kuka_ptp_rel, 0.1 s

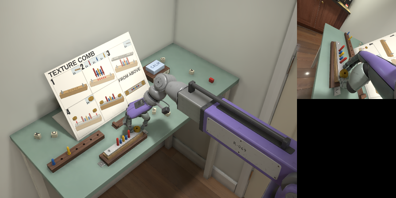R joints 14 86 93 34 -69 -68, 672 -50 61, 0 -1 -100, 69 72 0, 29, tips 14 25 122, 24 69 123, 7 69 123, -8 31 75, -18 31 65. Torso joints 664. Base. Camera 115 638 1030, 43 -59 -68, -81 -59 0

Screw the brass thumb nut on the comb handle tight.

GRIP(29.2)
SET_little({little_x 0.0, little_y 0.1, little_z 2.2})
